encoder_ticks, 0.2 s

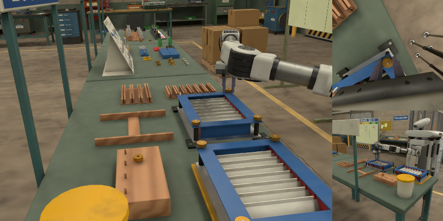R joints 25 99 88 82 81 93 1, 470 -536 81, 0 0 -100, -95 32 0, 26. Torso joints 678. Base. Camera 897 719 488, -11 -93 -36, -99 13 -3
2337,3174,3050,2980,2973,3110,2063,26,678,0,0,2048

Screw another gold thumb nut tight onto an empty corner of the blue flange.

2337,3168,3042,2980,2980,3117,2272,0,678,0,0,2048
